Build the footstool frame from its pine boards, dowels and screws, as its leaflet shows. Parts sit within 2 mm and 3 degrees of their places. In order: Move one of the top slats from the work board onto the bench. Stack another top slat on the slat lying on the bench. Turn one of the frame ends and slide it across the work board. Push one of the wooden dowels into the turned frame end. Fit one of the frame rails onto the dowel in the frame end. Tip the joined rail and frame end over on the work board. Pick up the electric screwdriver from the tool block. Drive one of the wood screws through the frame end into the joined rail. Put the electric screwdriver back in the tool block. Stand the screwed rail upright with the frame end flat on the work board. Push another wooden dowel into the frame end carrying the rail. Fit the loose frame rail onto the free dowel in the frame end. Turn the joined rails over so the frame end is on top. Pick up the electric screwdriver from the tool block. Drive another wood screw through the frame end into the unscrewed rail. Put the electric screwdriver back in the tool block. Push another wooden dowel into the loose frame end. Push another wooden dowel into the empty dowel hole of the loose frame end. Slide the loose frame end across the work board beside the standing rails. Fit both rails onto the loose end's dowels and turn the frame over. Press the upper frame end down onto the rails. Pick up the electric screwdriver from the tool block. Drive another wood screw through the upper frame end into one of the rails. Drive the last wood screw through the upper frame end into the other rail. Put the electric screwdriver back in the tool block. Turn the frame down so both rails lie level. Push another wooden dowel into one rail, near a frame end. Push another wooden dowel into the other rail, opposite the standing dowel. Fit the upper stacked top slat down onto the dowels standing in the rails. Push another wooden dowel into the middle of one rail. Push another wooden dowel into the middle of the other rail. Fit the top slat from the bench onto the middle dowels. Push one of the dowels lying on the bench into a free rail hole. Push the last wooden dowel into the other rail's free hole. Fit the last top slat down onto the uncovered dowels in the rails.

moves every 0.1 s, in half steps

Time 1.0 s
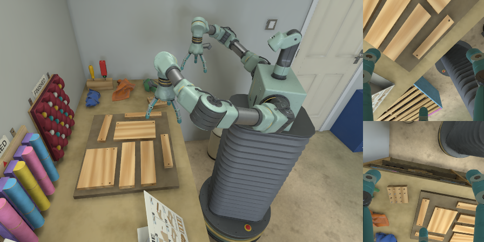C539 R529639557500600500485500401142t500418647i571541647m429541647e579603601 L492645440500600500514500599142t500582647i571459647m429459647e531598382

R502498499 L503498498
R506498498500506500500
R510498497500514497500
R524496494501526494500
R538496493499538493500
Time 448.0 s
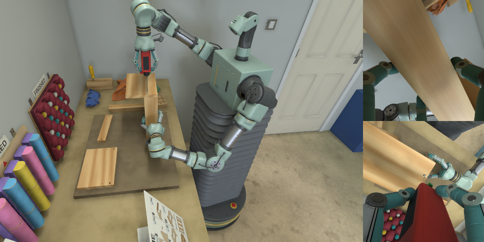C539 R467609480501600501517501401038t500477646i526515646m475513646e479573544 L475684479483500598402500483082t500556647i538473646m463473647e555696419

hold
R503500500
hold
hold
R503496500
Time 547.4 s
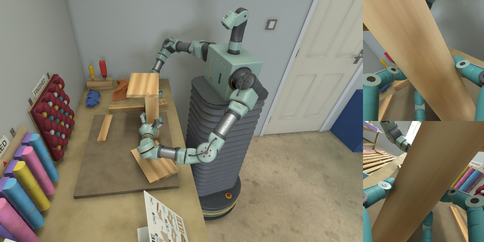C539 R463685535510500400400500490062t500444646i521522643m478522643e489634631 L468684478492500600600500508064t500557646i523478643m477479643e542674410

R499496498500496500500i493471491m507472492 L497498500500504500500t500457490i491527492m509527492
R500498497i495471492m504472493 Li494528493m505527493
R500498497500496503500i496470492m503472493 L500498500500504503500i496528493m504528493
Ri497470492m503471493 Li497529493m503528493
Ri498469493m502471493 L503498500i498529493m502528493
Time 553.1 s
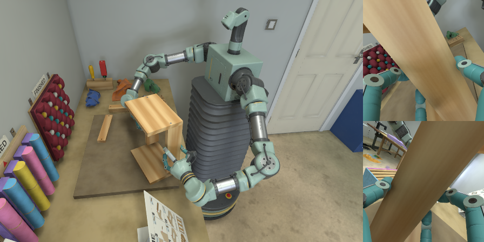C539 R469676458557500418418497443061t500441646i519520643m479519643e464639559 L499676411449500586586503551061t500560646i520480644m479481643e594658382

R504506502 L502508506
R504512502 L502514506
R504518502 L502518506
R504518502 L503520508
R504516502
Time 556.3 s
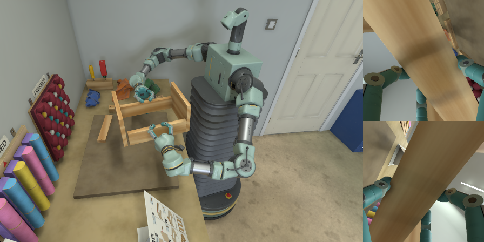C539 R463666490538502407504400499061t500439645i520518643m479518643e473643604 L484666438465504594498600495061t500562645i521483644m479484643e575670390

R502500542480508559500e527512545 L486498541477508558500
R502500542480508559500e529514544 L485498539478508560500
R502502542480508559500e530514542 L485502539480508559500
R501502540483508559500e531514540 L483502541480508559500
R499504538483508559500t500547491i478482486m520483487e531516537 L483502541483508559500
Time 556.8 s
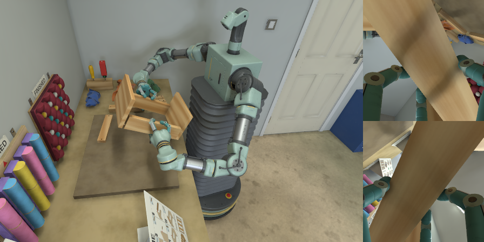C539 R463667499531502405547413514061t500439645i521517643m480517643e480647614 L481667446470504595454587482061t500563645i522484644m480484643e569674395

R499504538483508559500e531514537 L485502539483508559500
R499506538483508559500e531516534 L484504538484506561500
R499504538483508559500i488479490m510479492e531514534 L483506536484506561500
R498504537484508561500i494478493m504477494e532514531 L481508538485506559500t500454491i497525492m497526495
R498506537484508561500e531516527 L480510536485508559500
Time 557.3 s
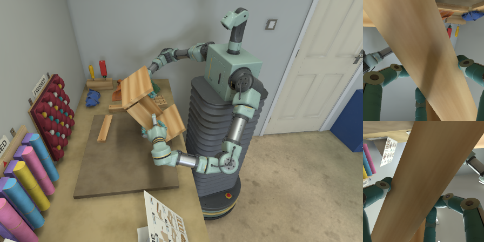C539 R462669508523502403581445518052t500441646i510520640m491520640e487650622 L477669454474503597419554477062t500562645i525484645m481483643e562678400

R498510537484508561500i495477493m502476494e531518524 L480512536488508560500
R497514535484506561500e529520521 L480516536488508560500
R497520532484506558500e528522516 L479522534490506559500
R498522530486506554500i496477493m501475494e525524513 L480522530490506553500
R497524522490504543500e521522507 L484524525493504543500
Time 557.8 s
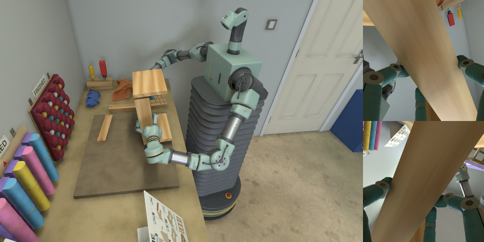C539 R460674516517500401598489517053t500441646i510520640m491520640e494654627 L472673461479501598403510479062t500562645i525484645m481482644e554680406

R499524516493504531500i497476493m500475494e514520502 L489524519495502529500
R502526506e508520494 L496526511498500517500i495525492m497527494
R504524499498500507500i498476494m499474495e504518492 L501524504
R505518496e501514492 L504518502
Ri501476494m500474494e501508494
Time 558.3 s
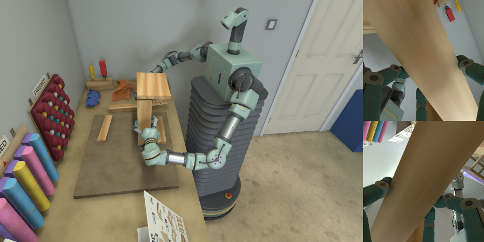C539 R459678519515499401599504515053t500440645i509519640m487519641e496657627 L470679463481500598402496481062t500562645i523484644m479483644e552681409

Ri503476495
hold
Rt500545490i504475496
hold
Ri506475496m501474493
L504500502
R508506497502504499500t500530497i502485498m503485496 L504502502499494498500t500469497i496514496m503514496
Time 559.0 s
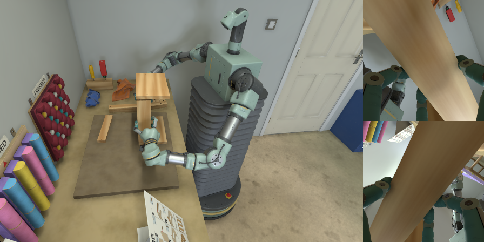C539 R459679519516499401599504516053t500440645i510519641m486519641e496658627 L470679463480500598402496481062t500562645i522483644m478484644e552681409

Rt500507501i500496500m501496500 Lt500493500i500504499m500504499
R508504497t500499500i500501500m499500500 Lt500501500i501500500m499500500
Rt500498500i502501500m498501500 Lt500502500i504500501m498499501
Rt500498499i503502500m497502500 Lt500502500i505499501m496499501
Rt500498500i508503501m492503501 Lt500502500i508497501m492497501
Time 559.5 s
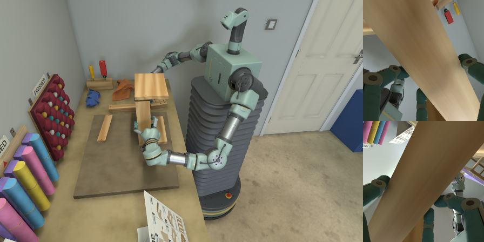C539 R459680518514500401599503514060t500434645i511521640m484520642e496658627 L469680464478500598402497478069t500567645i525482645m476482645e553682410

Rt500491500i528509505m474510504 Lt500509501i525489502m477489502
Rt500489501i537511506m467511505 Lt500511501i527488502m473487502
Rt500488500i533509504m471509503 Lt500507501i522490501
Rt500498501i520505501m482504501 Lt500498501m487495500
Rt500505501i510501500 Lt500492501i505498500
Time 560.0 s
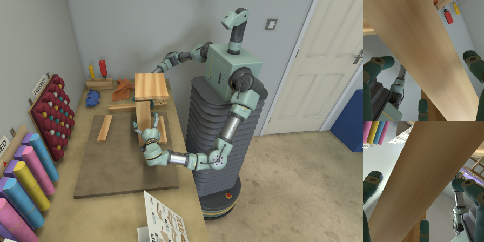C539 R459680518514500401599503514114t500423646i550531647m449531647e496658627 L470680464478501598403497478114t500575646i552469647m448470647e553682410

Rt500509501m496500500 Lt500491501
Rt500508501 L503496500t500492501
Rt500507500 Lt500493500
Rt500507500 Lt500494500
Rt500506500 Lt500493500
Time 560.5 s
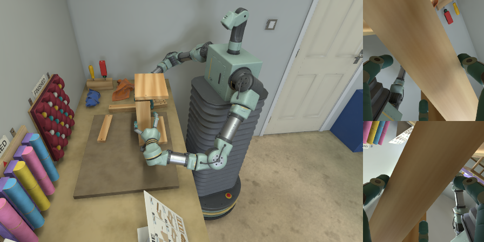C539 R459680518514500401599503514109t500434646i553531647m447531647e496658627 L469680464478501598403497478110t500566646i554469647m447469647e553682410

Rt500505500 Lt500493500
Rt500504500
Rt500504500 Lt500494500
Rt500504500
R502496506 L506498495
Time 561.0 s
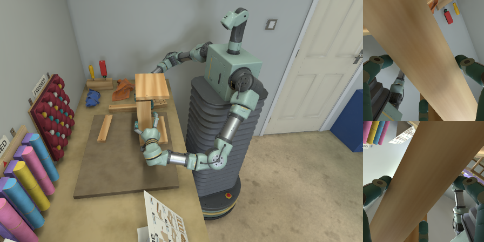C539 R459680518514500401599503514107t500437646i553531647m447531647e496658627 L470680464478501598403497478107t500562646i554469647m447469647e553682410

R500496526 L509498475
R496496544 L513498457t500496501
R496498554 L515496445
R497498548t500502501 L515496451
R499498531t500499500 L511496469t500501500
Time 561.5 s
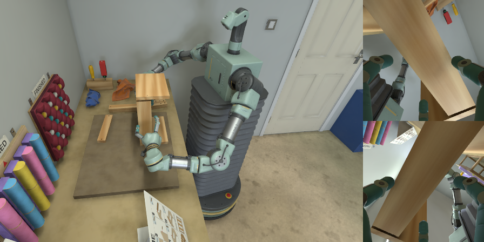C539 R458680527514500401599503514105t500440647i553531647m447531647e498656630 L472680455478500598403497478105t500558647i554469647m447469647e555680406

Rt500498500 Lt500503500
Lt500504500
hold
hold
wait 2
L502498496
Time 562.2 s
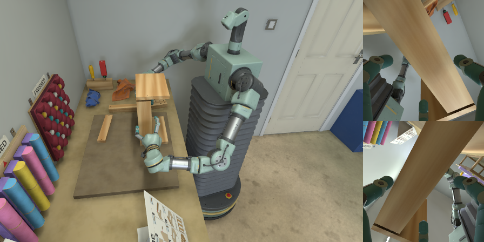C539 R458680528514500401599503514106t500438646i553531647m447531647e499655631 L472680454478501598403497478107t500562647i554469647m447469647e555679405

hold
hold
L502498499
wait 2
R503496500t500501500m501500500 Lt500498500
R498490504504502499500t500506500i496498500m504498500 L502496499497502500500t500494500i497502500m504502500
R493480511506504498500 L499494496490502497500
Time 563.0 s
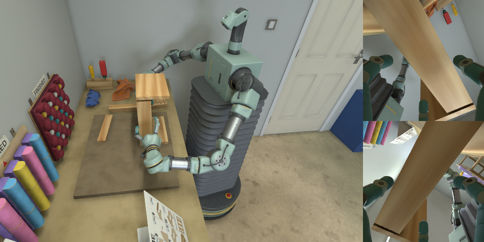C539 R458680528514500401599503514105t500440647i553531647m448530647e499655631 L472680453478501598402497478106t500560647i553469647m447470647e555679405

R483464518512506496500i496498500m504497500 L496488488482502496500i497502500
R478452524512506493500i496498500m504497500 L490482480475504494500i496502500m504502500
R469434529515506491500i496497500m504497500 L481468469469506493500m504502500
R465422533517508489500t500501500i496497500m504498500 L471458459464508493500t500499500i496502500m504502500
R462410532521508488500t500503500i496497500m504498500 L463444453457510493500t500498500i496502500m504502500
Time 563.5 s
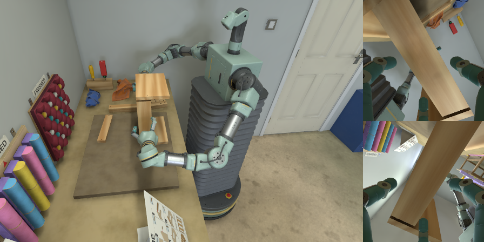C539 R452669534509510401600496509092t500444646i546527647m454526647e499644636 L468676448482520596402497482095t500556647i548472647m453473647e549669399

R463404531524508489500i496498500m504498500 L459434453454512493500t500497500i496502500m504502500
R464398525530504490500t500503500i496498500m504498500 L458422456452510494500t500497500i496502500m504502500
R466394519534502491500t500504500i496498500m504498500 L461416462452510494500t500497500i496503500m504503500
R471396508539498492500t500505500i496498500m504497500 L465410471451508495500t500497500i496503500m504503500
R478402497544496494500t500505500i496497500m504497500 L470406480451508495500t500497500i496503500m504503500
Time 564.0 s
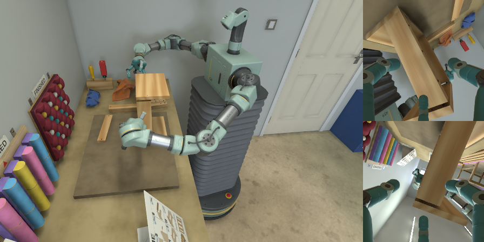C539 R443649539508531405599487504080t500450646i541524647m459524647e496630637 L459661439491553584400498491083t500552647i543475647m459476647e534642396

R485410487546494497500t500505500i496497500m504497500e443438456 L475402494449504496500t500496500i496502500m504502500
R490416480550492502500t500505500i496497500m505498500 L479402506449502496500t500495500i496502500m504502500
R498424471552490505500t500505500i495498500m505498500 L488400520449500496500t500495500i496502500m505502500
R505432464553490507500t500505500i495498500m505498500 L493402531451500495500t500495500i495503500m505503500
R510442457553490510500t500505500i495498500m504497500 L499406544451498495500t500495500m505503500
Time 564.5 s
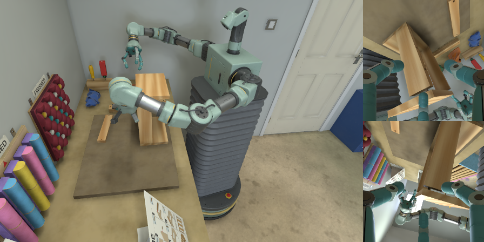C539 R441633536512561421599486505067t500457646i536521647m465521647e483615626 L454643439495579561400498494072t500546647i538478647m464479647e524616401

R514450453551488511500t500505500i495497500m504497500 L503412553451496495500t500495500i495503500m505503500
R518460451551486514500t500505500i495497500m504497500 L509420564452494494500t500494500i495503500m505503500
R521468448551486514500t500505500i495497500m505497500 L514428567454492496500t500494500i495503500m505503500
R524476446552488515500t500505500i495497500m505498500 L517442571458490495500t500494500i495503500m505503500e470426569
R525482445551488516500t500505500i495497500m505498500 L519458567461490495500t500494500i495503500m505503500e473438569
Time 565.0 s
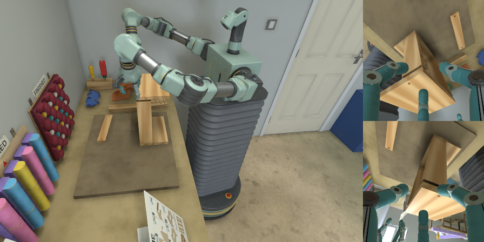C539 R444625526511589456599492510051t500465646i528517647m472516647e474597607 L455624452497597525401499489054t500537647i531482647m472483647e518594413

R527490446551490516500t500505500i495497500m505497500 L518476559466492496500t500494500i495503500m505503500e475458562
R526498449548490516500t500505500i495497500m504497500 L518492549472494496500t500494500i495503500m505503500
R524502456544492514500t500505500i495497500m504497500 L515506539479496496500t500494500i495503500m505503500
R520508464537492512500t500505500i495497500m505497500 L512516529483496498500t500494500i495503500m505503500
R516514475529496508500t500505500i495497500 L509528518489498499500t500494500i495503500m505503500
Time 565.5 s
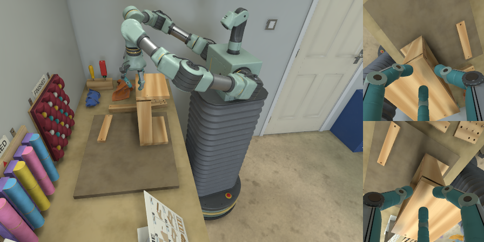C539 R448625516502599490599499516035t500472646i521512647m478513647e472582587 L458623462499600504401500484037t500528647i524486647m479487647e514588423

R511518484522498506500t500505500i495497500m505497500 L507534512492498499500t500494500i495503500m505503500
R507520492t500505500i495497500m505497500 L505534506t500494500i495503500m505503500
R505522496t500505500i495497500m505497500 L502528503t500494500i495503500m505503500
R503516500t500505500i495497500m505497500 L503516500t500494500i495503500m505503500
Rt500505500i495497500m505497500 Lt500494500i495503500m505503500
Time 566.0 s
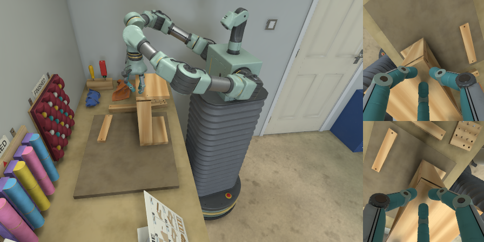C539 R449630515500600500599500516020t500480646i514508647m485509647e471581581 L458630464500600500401500483020t500519647i517490647m485491647e512592423

Rt500505500i495497500m505497500 Lt500494499i495503499m505503499
Rt500505500i495497499m505497499 Lt500494499i495503499m506503499
Rt500505500i495497499m505497499 Lt500494500i495503500m505503500
Rt500505500i495497500m505497500 Li496502500m504503500
R503498500t500505500i496497500m504498500 Lt500496500i496502500m504503500
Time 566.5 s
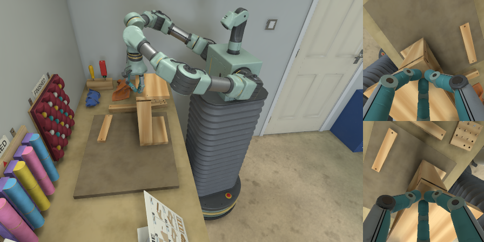C539 R449630515500600500599500516004t500488647i507505647m491505646e471581581 L459630464500600501401500483004t500510647i510494647m492495647e512592423

R503500500t500505500i496497500m504498500 Lt500495500i495503500m504503500
Rt500505500m504498499 Lt500495500i495503500
Rt500505500m504498499 Lt500498499i498501499m503501498
Rt500503499i495497498m505498498 Lt500494497i494504496m508504496
Rt500505498i492496496m507496497 Li494504496m507504496
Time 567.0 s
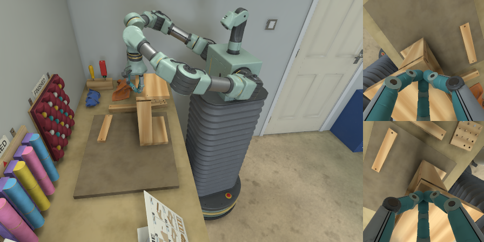C539 R449630515500600500599500516000t500492648i506503648m493504648e471582581 L458630464500600501401500483000t500507647i507496647m494496648e512592423

R503498500t500505497m507496496 Li493504497
Ri493496496
R507498499 L507498499
R514498499 L514498499
R517502499 L517502499m507504496
R514508499 L513508500
R509514498500498500500 L507516499i494503496
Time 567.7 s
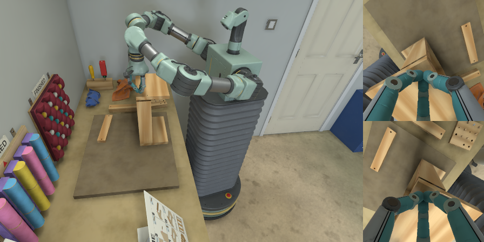C539 R451631515500600500599500516000t500492647i506503648m493503647e471582582 L460631464500600501401500483000t500507647i507496648m494496648e513592421

R504518499t500504498 L503520500
R503520500i494496496 L503520500m506503496
R503520500 L503520500t500495497
R503520500 L503520500498500501500i495504497
R502526499t500509495i489494493m511494493 L503526500t500487492i483510489m517510489
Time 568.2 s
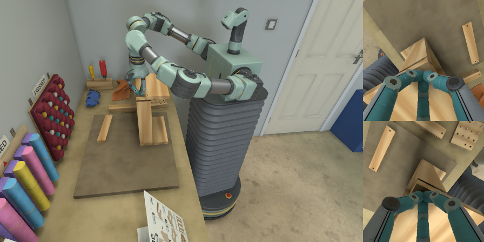C539 R451634515500600499599500517000t500492647i506503647m493503647e470584583 L460634464499600501401499483000t500507647i507496647m494496647e513595420

R502534499t500518489i477487483m523488483 L502534499t500477485i473516478m528516477
R500538500t500527482i467482471m533482471 L500538497t500473482i468518472m532518471
R499542498t500527482i467482471 L500542497t500473482m532518471
R499544498t500523485i470484476m529485477 L500546497
R502544499t500519489i475486482m524487482 L500546497
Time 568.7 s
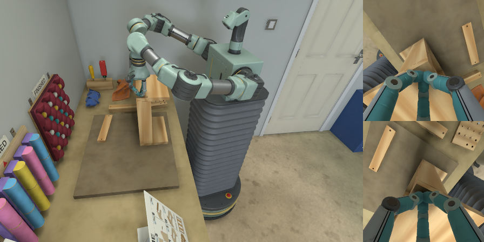C539 R451636515499600499599502517000t500493646i505502646m495502646e469586583 L461636464498600500401498483000t500506646i505498646m495497646e512597420

R502542499t500515492i480489487m519490487 Lm532518472
Rt500511495i485492492m514493492 Lt500475484i471516475m531518474
R499540498t500507497i490495496m509496496 Lt500479488i475514481m527515480
Rt500506497 Lt500483491i480511486m522513485
Rm509496496 Lt500485492i482510488m519511488
L498544497t500484492i481510488m520511487
L498546497t500483491i480511486m521512486
L498550497t500482490i479511485m522512485
L498552497m523513484
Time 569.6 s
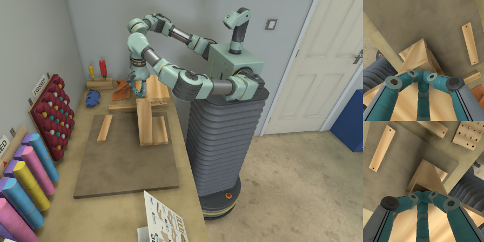C539 R452636515498600498599502517000t500492646i505501646m494501646e469586583 L461636464497600500401497483000t500506646i506497646m495497646e512598420

Lt500481489i477512483m523514483
Lt500480489i476513483m524514482
L498552497499500493500t500479488i475513482m525515481
Lt500479487i475514480m526515480
Lt500478486i474515479m527516478
Li473515478m528516477
R496532498t500503499i494499498m505499498 L499548496t500480488i476513481m525514481
R496516498t500487502i511508502m490508502 L499540496t500492494i488506491m512507491
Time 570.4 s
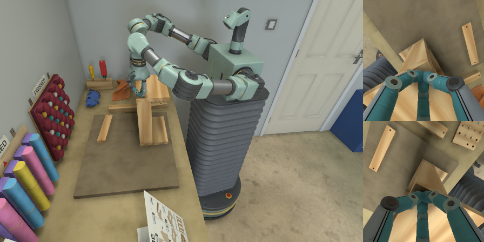C539 R452636515498600498598502517000t500492646i505501646m494501646e469586583 L461636464497600500401497483000t500506646i506497646m495497646e512597420

R496498498t500470501i528518501m473518501 L500530497t500506499i503497499m496498499
R497478500503504498500t500465501i534521501m467521501 L500518497t500511501i509494501m490494501
R507466509500512497500t500464500i535521500m466521500 L502504496m489494502
R522460526496526495500t500484498i521513498m480512498 L505490496t500511504i510494504m488493504
R541472557493540491500t500495499i507504499m493504499 L507478499t500511504i510495504m488494504
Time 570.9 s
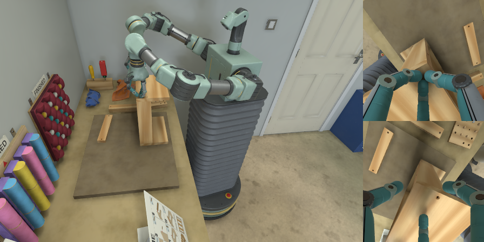C539 R452633516501600499599499511078t500453646i540523646m459524646e470584584 L460637464500600500401500483010t500512645i511493645m488493645e512596420

R559486586490552487500t500502500i499500500m501499500 L508468501t500509503i508496503m490495503
R571504612489562483500i497498501 L510460500t500503501i502499501m498499501
R577516625490566480500 L513462497t500498500i499501500m503502500
R576524631491568479500 L518468491t500497499i497502499m505503499
R575528629494568479500 L522476483
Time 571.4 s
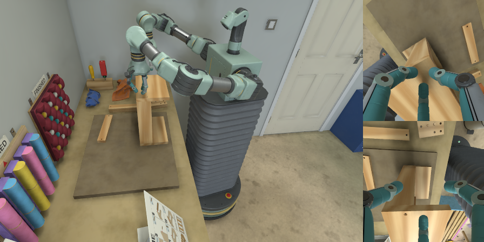C539 R466633539510599489593487467075t500455646i540523647m460523646e478592611 L462630463500600500401500483021t500518647i516491647m483490647e514591420

R572532626498568478500 L530484474
R571534624501570479500 L540490467e520506464
R570536626504570479500 L551498461
R567536625507572479500 L558506457
R563536621510572480500 L564514453
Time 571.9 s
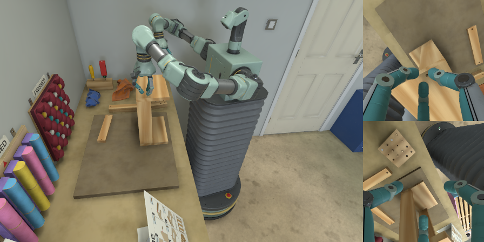C539 R481641567517597481560474424075t500455646i539523647m460523646e498606639 L470628457500600500401500483018t500517646i515491647m485491647e520591411

R558536617511572481500 L566520451
R554534612515572483500 L566524449
R549534609517572487500 L565528447
R544532602519572488500 L566530449
R540530598518572491500e595546528 L565532450
